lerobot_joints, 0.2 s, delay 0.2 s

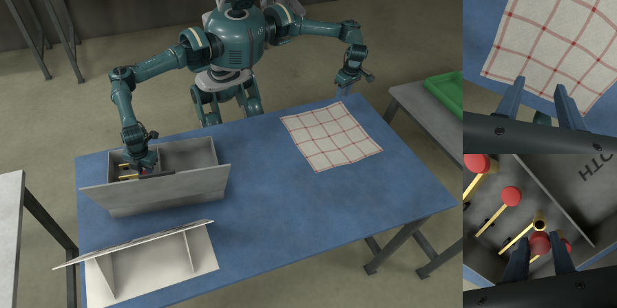R joints 94 85 -92 77 -90 92 -140, 391 -598 113, -1 0 -100, 74 67 0, 27. L joints 86 55 -72 102 -90 104 50, 460 279 168, 1 0 -100, 7 -100 0, 41. Torso joints 354. Base. Camera 1137 -694 1075, -54 33 -77, 51 86 2
{"right_j1.pos": 93.7, "right_j2.pos": 84.7, "right_j3.pos": -91.9, "right_j4.pos": 76.6, "right_j5.pos": -90.0, "right_j6.pos": 92.3, "right_j7.pos": -140.0, "right_grip.pos": 25, "left_j1.pos": 85.7, "left_j2.pos": 55.4, "left_j3.pos": -72.0, "left_j4.pos": 101.5, "left_j5.pos": -89.8, "left_j6.pos": 104.2, "left_j7.pos": 49.8, "left_grip.pos": 37, "t1.pos": 353.5, "forward.pos": 0.0, "left.pos": 0.0, "turn_left.pos": 0.0}

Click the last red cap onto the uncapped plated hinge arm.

{"right_j1.pos": 93.4, "right_j2.pos": 84.7, "right_j3.pos": -92.0, "right_j4.pos": 76.9, "right_j5.pos": -90.1, "right_j6.pos": 91.7, "right_j7.pos": -139.8, "right_grip.pos": 0, "left_j1.pos": 85.7, "left_j2.pos": 55.4, "left_j3.pos": -72.0, "left_j4.pos": 101.5, "left_j5.pos": -89.8, "left_j6.pos": 104.2, "left_j7.pos": 49.8, "left_grip.pos": 37, "t1.pos": 353.5, "forward.pos": -0.1, "left.pos": 0.1, "turn_left.pos": 0.0}
